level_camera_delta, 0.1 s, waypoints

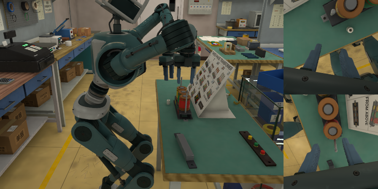R 200 350 1039, 0 100 0, 100 0 0, 48. L 149 396 1235, 7 100 -5, -64 1 -77, 40. Base. Camera 525, 0 37 93, 100 0 0

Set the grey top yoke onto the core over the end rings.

R490513427500503500500 L483527453497460497500
